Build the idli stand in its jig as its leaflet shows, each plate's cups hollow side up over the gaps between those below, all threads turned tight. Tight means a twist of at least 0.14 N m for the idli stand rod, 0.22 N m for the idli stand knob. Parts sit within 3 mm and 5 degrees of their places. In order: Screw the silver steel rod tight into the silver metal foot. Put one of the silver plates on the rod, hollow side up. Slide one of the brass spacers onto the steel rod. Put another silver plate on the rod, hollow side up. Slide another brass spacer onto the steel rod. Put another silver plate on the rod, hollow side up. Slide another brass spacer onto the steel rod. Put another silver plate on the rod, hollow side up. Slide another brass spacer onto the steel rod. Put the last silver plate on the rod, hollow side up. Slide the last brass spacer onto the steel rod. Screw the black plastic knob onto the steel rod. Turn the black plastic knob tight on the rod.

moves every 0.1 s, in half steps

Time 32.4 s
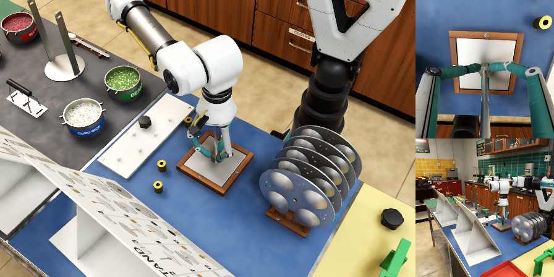C552 R505709403500600500463500593016t500486699i513508699m488508699e450633472

R502502502500644500500
R502502502500642500500e500500504
R502502502500642500500
R502502502500644500500
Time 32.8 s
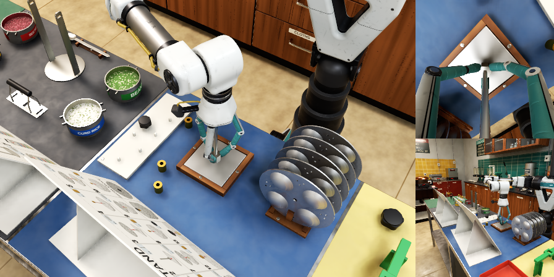C552 R505709403500600500541501591016t500486699i513508699m488508699e450633472

R502502502500644500500e498500506
R502502502500644500500
R502502502500644500500
R504502502500644500500e498500506
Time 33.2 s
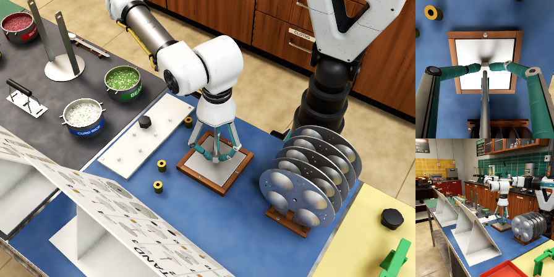C552 R505709403500600500591500542016t500486699i513508699m488508699e450633472

R504502502500644500500t500519493i476487489m523483489
R504502502500636500500
R504502500500598500500
R502502500500556500500
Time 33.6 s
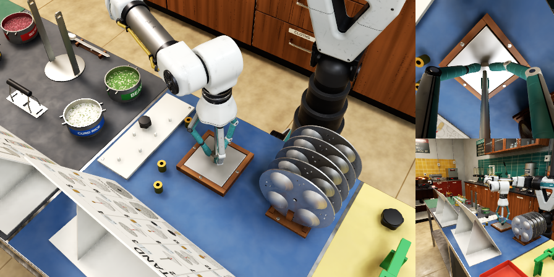C552 R505709403500600500594500466016t500486699i513507699m488507699e451633472

hold
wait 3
Rt500510497i487493496m512491496
Rt500499500i500500501m500500501
Ri501500500m499500500
